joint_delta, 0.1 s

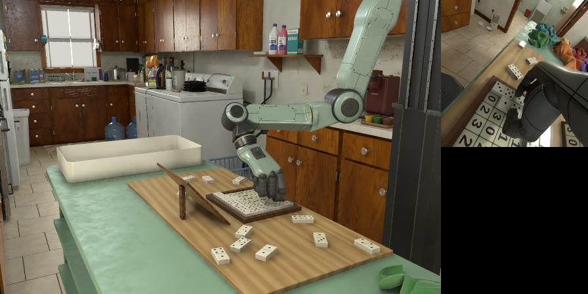R joints 2 11 81 34 -108 -101, 454 85 43, -11 -5 -99, -30 95 -2, 17, tips 22 31 129, 23 81 131, 8 54 84, -13 49 75. Torso joints 823. Camera 816 1125 446, -20 -95 -22, -98 21 0

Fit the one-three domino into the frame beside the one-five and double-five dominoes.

R499496508503502512499t500500500i500500500m499499504r500500504
